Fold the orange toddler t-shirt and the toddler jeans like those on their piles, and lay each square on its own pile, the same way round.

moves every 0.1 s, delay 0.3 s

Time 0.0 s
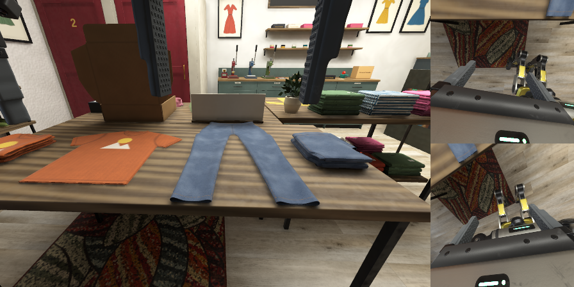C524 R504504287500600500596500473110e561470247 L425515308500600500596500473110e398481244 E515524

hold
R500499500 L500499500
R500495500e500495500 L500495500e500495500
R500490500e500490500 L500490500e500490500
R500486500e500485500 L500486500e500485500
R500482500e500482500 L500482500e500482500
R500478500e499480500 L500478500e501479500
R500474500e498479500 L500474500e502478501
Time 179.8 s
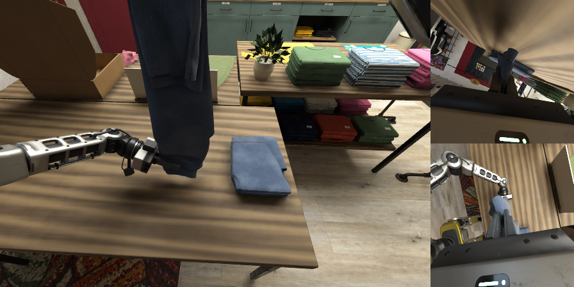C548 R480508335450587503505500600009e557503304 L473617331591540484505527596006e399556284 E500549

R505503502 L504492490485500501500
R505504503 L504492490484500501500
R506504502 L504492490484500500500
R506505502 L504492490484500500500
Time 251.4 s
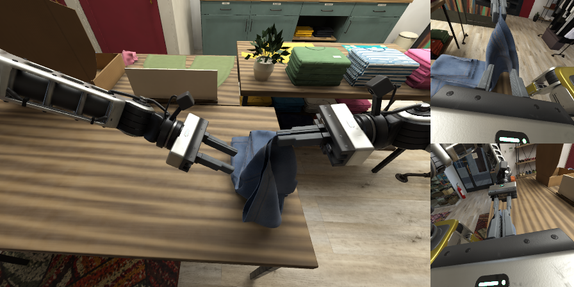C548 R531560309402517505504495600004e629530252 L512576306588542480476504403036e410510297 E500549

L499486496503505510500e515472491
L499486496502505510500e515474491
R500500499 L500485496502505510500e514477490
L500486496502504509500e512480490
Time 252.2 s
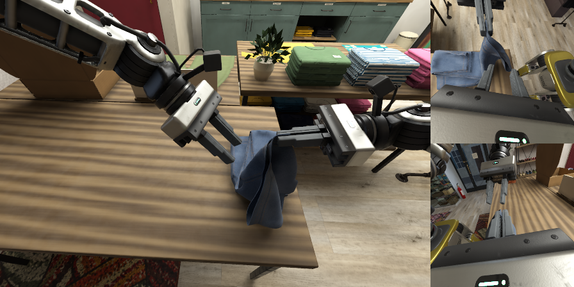C548 R531560308402517505504495600004e629530252 L511564303569568473463501407036e423483290 E500549

hold
hold
hold
hold
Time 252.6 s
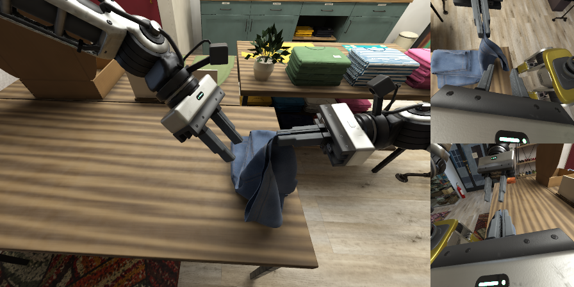C548 R531559308402517505504494600004e629530252 L511562303565571472461500408036e425481288 E500549

hold
hold
hold
hold
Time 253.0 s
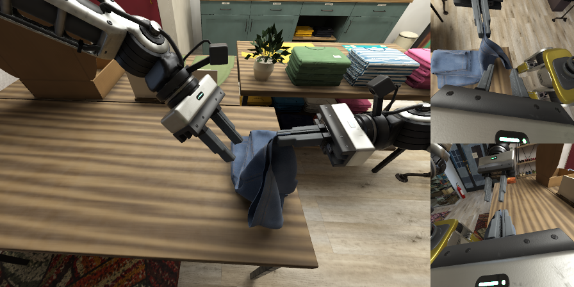C548 R531560308402517505504494600004e629530252 L511562303565571472461500408036e424481288 E500549

hold
hold
hold
hold
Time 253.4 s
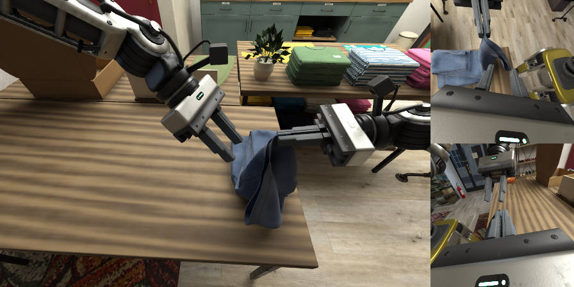C548 R531560308402517505504494600004e629530252 L511562303565571472461500408036e424481288 E500549

hold
hold
hold
hold
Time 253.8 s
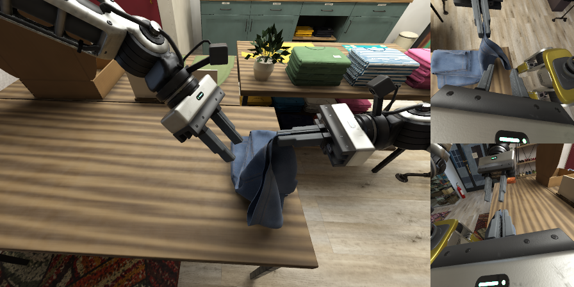C548 R531560308402517505504494600004e629530252 L511562303565571472461500408036e424481288 E500549

Le491509504
Le483518507
Le482521508
L500500500e483522507
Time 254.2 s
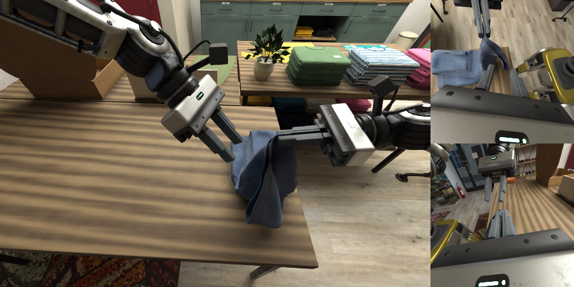C548 R531560308402517505504494600004e629531252 L511562303565571472461500408036e424481288 E500549

Le484523507
Le485524507
Le486525506
Le487527506
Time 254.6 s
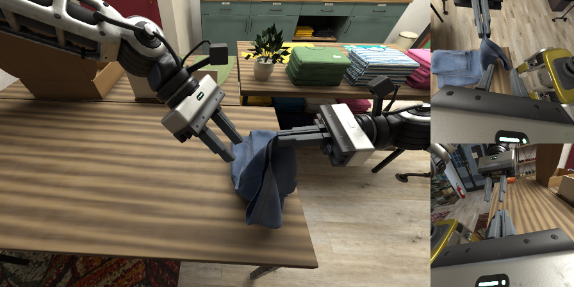C548 R531560308402517505504494600004e629530252 L511562303565571473461500408036e417489291 E500549

Le489529506
Le490529505
Le492532505
Le492532504
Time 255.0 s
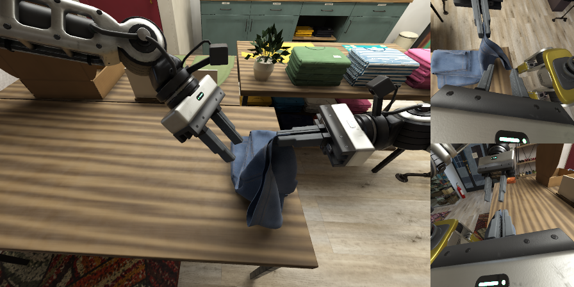C548 R531560308402517505504494600004e629531252 L511562303565571472461500408036e411500294 E500549

Le496532504
L500501499501501500525e498528503
L500501497502503501500e499517502
L501500495504504501500
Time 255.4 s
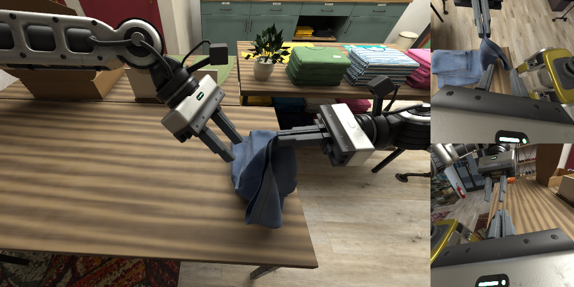C548 R531560308402517505504494600004e629531252 L511562303565571473461500408036e407514296 E500549

L501500493506506502500
L501500493507507503500
L501500493507507503500
L501500492507508503500
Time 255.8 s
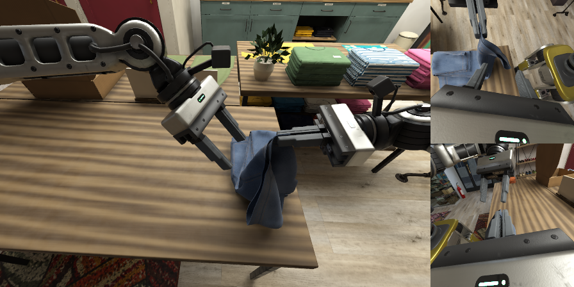C548 R531560308402517505504494600004e629531252 L511562301563573473457504410061e407521297 E500549

L500500492508509503500
L501500492509510503500
L502500491510510504500
L502500491510510504500
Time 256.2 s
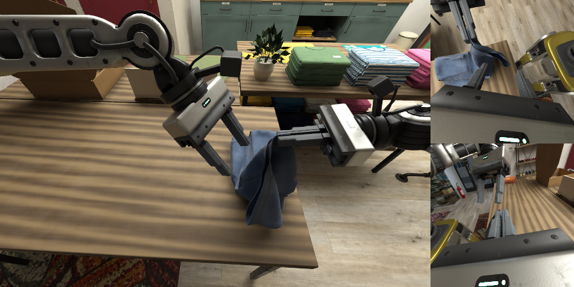C548 R531560308402517505504494600004e629531252 L511562298556579474446511416061e409518298 E500549

L502500492510511504500
L503500492510511504500
L504500492511511504500
L504500493512512505500
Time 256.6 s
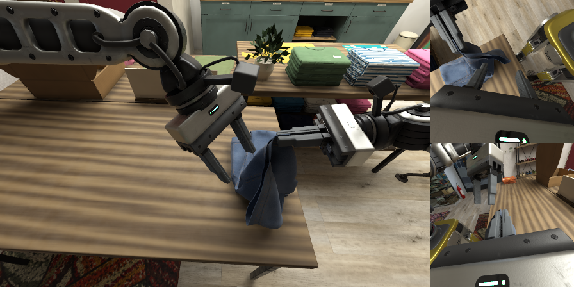C548 R531560308402517505504494600004e629531252 L512562294548585478434519428061e413514300 E500549

L503501493512512505500
L504501494512512505500
L504501495512513505500
L504500496512513505500
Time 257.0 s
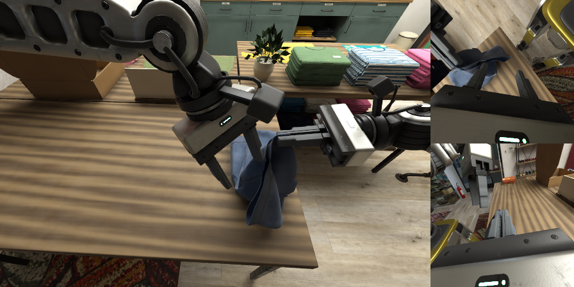C548 R531560308402517505504494600004e629531252 L514562291539591486421525445061e419509301 E500549

L505500497512513504500
L505501498512513504500
L505501499512512505500
L506502499512512505500
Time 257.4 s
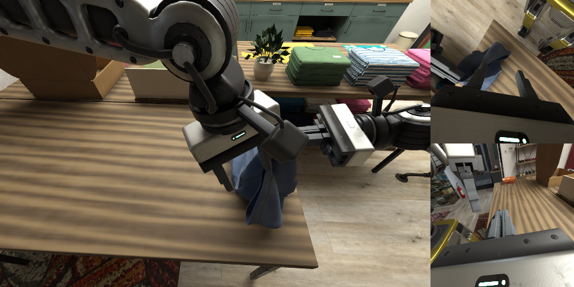C548 R531560308402517505504494600004e629531252 L515563289530595497410527466061e427503302 E500549

L507504500512513505500
L507507501512513505500
L508509501512512504500
L508510500512512504500
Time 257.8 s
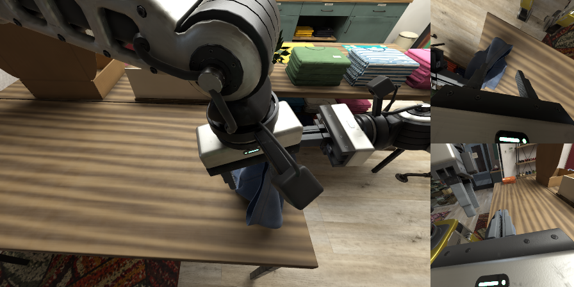C548 R531560308402517505504494600004e629531252 L518563289524597509404525489061e435498302 E500549

L508511500511511504500
L508512501510511504500
L507512502510511504500
L506513502509509503500
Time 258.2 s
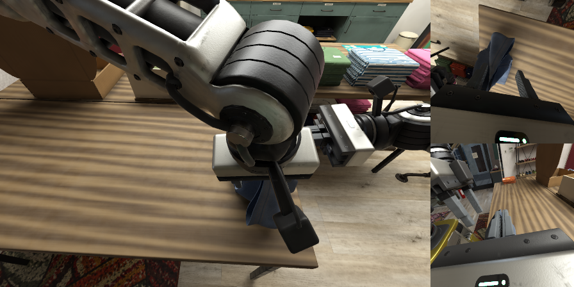C548 R531560308402517505504494600004e629531252 L521567289520595522402518511061e444495301 E500549

L506515503506506502500
L506517504503503501500
L505520506502501501500
L504522507
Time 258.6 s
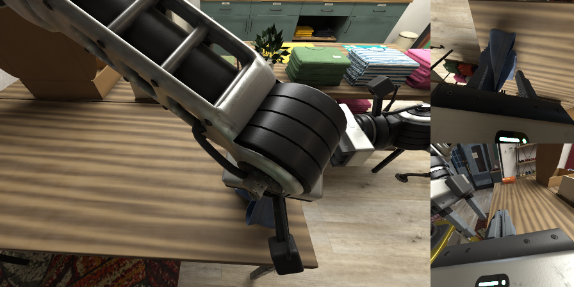C548 R531560308402517505504494600004e629531252 L524573290519593532404510527061e453495301 E500549

L504522509
L504521509
L503519508
L502514506
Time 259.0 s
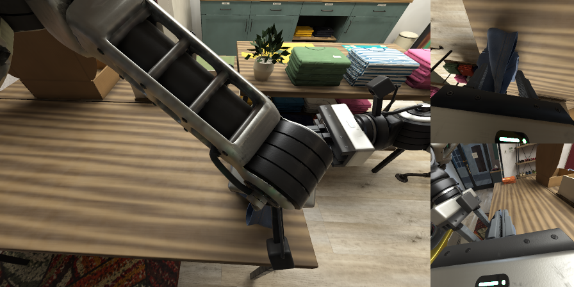C548 R531560308402517505504494600004e629531252 L526581292518592534405508529061e458499302 E500549

L501507503
hold
hold
L500500499500500500495
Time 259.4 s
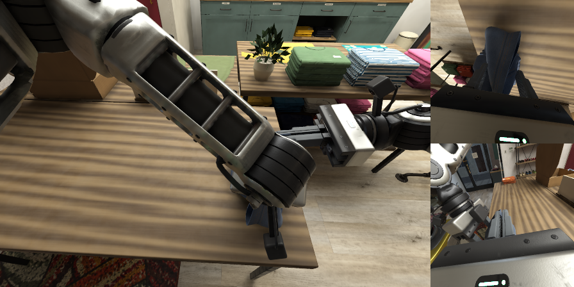C548 R531560308402517505504494600004e629531252 L528589296518592534405508529061e460504303 E500549

hold
L500500500500500500495
hold
L500499500500500500495
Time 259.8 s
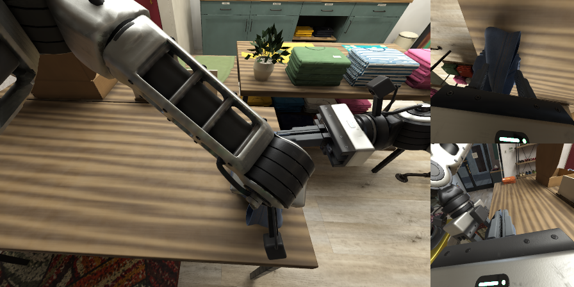C548 R531560308402517505504494600004e629531252 L528589296519592534405509529056e460505303 E500549

hold
L500500500500500500495
hold
L500500500500500500495
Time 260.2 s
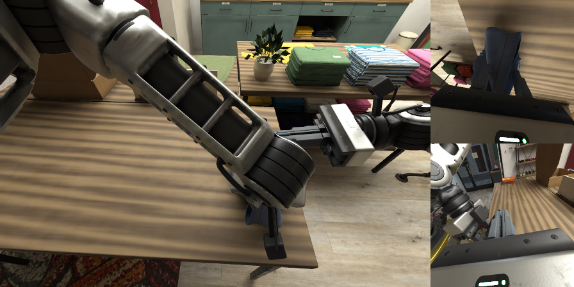C548 R531560308402517505504494600004e629531252 L528589296519592534405509529046e460505303 E500549

hold
L500500500500500500495
hold
L500500500500500500495
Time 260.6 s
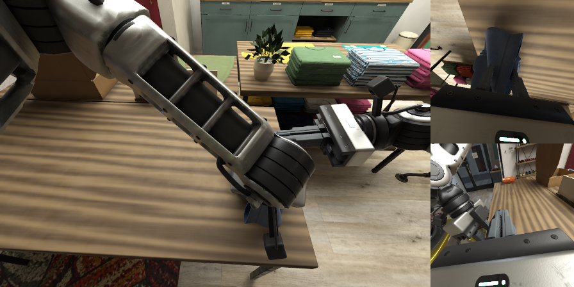C548 R531560308402517505504494600004e629531252 L528589296519592534405509529036e460505303 E500549

hold
L500500500500500500495
hold
L500500500500500500495
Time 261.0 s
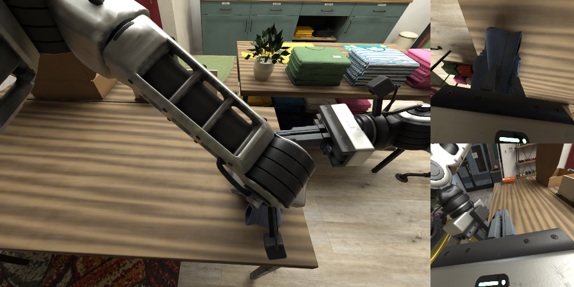C548 R531560308402517505504494600004e629531252 L528589296519592534405509529026e460505303 E500549

hold
L500500500500500500495
hold
L500500500500500500497
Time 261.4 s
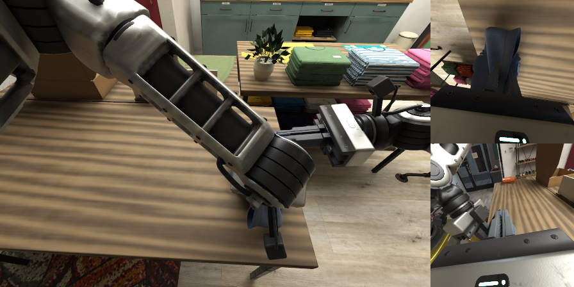C548 R531560308402517505504494600004e629531252 L528589296519592534405509529016e460505303 E500549

hold
L500500500500500500497
hold
hold
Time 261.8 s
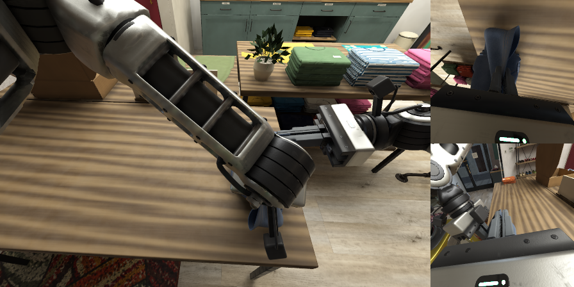C548 R531560308402517505504494600004e629531252 L528589296519592534405509529006e460505303 E500549

hold
hold
L500500500499500499504
L500499500498498499500
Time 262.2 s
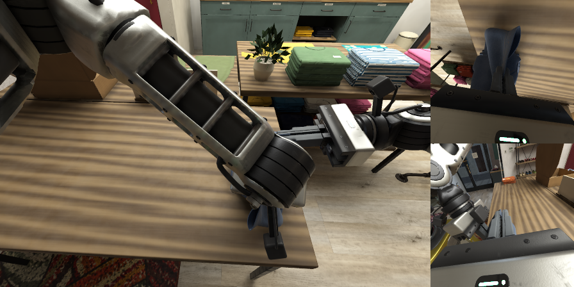C548 R531560308402517505504494600004e629531252 L528589296518592534405509529004e460505303 E500549

R500500501499500501500 L499497500497496498500
L498496500497494498500
R500500501 L497495500496493497500
L498495501495492497500
R500500501500500501500 L498494501494491497500e490498501
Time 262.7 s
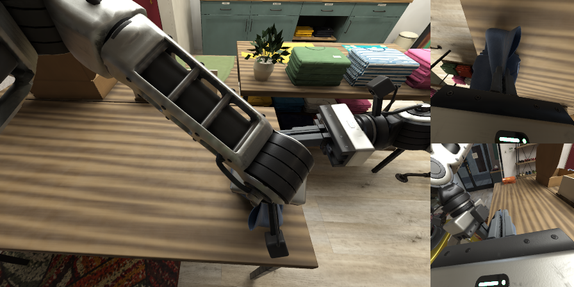C548 R531560308402517505504495600004e629531252 L528589296519593533404511525004e458505304 E500549

R501500502 L498494501494490496500
L497493501494490496500
R501500502499500501500 L497493501493489496500
L498493501493489496500
